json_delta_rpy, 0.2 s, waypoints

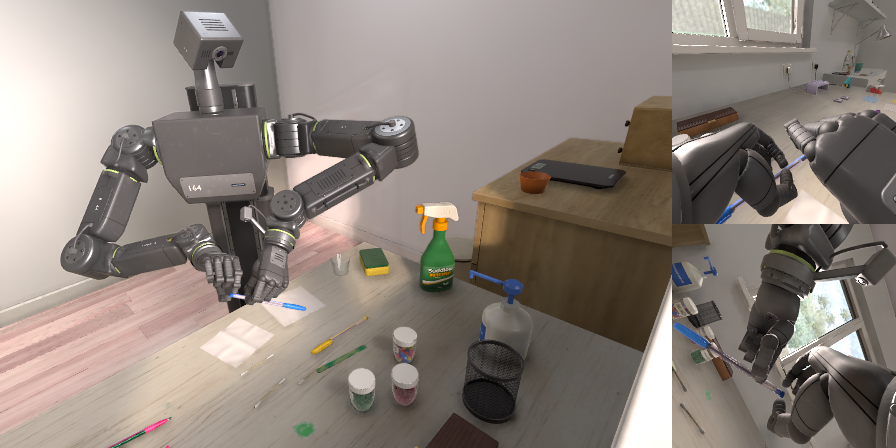R 520 95 143, 80 21 -56, 37 56 74, 8, tips 14 24 91, 15 54 92, 5 36 62, -9 34 56, -18 33 50. L 507 118 124, 20 -61 -77, -96 -29 -1, 0, tips 14 -31 90, 16 -45 91, 5 -37 53, -8 -36 47, -19 -35 42. Camera 1087 270 537, -91 4 -42, 7 100 -5

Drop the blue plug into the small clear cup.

{"right": {"position": {"x": 0.6, "y": -0.3, "z": 0.0}, "rotation": {"roll": 0.5, "pitch": 0.2, "yaw": 0.4}, "grip": 0.11, "thumb": {"thumb_x": 0.0, "thumb_y": -0.2, "thumb_z": 0.0}, "index": {"index_x": 0.0, "index_y": 0.0, "index_z": -0.1}, "middle": {"middle_x": 0.0, "middle_y": 0.2, "middle_z": -0.2}, "ring": {"ring_x": -0.1, "ring_y": 0.0, "ring_z": -0.5}, "little": {"little_x": 0.3, "little_y": 0.0, "little_z": 0.0}}, "left": {"position": {"x": 0.0, "y": 0.2, "z": 0.0}, "rotation": {"roll": 0.1, "pitch": 0.0, "yaw": 0.0}, "grip": 0.01, "thumb": {"thumb_x": 1.5, "thumb_y": -10.2, "thumb_z": -4.4}, "index": {"index_x": 2.8, "index_y": 12.6, "index_z": -10.0}, "middle": {"middle_x": 0.0, "middle_y": 0.5, "middle_z": 0.3}, "ring": {"ring_x": -0.1, "ring_y": -0.1, "ring_z": -0.1}, "little": {"little_x": 0.2, "little_y": 0.0, "little_z": -0.1}}}
